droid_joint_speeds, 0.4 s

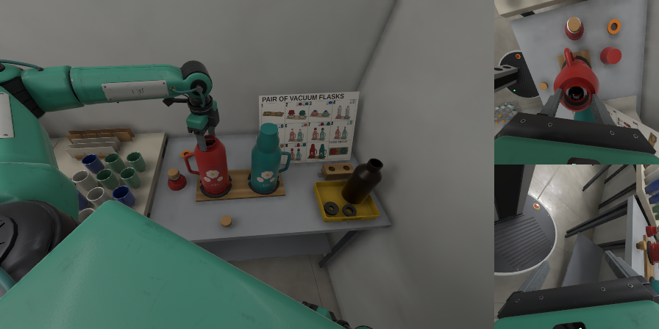R joints -33 8 -11 123 -133 81 -153, 218 -59 -6, -5 73 -68, 32 65 69, 110. L joints 92 70 -99 114 -92 84 144, 506 377 262, 0 0 -100, 99 16 0, 57. Torso joints 727. Base. Head 27 50. Camera 121 37 734, 57 29 -77, 45 -89 0

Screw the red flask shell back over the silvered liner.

[0.00, 0.00, 0.00, 0.00, 0.00, 0.00, 0.00, 0.00, -0.04, 0.00, -0.01, 0.00, -0.04, -0.04, 0.00, 0.57, 0.000, 0.000, 0.000, 0.000, 0.00, 0.00]
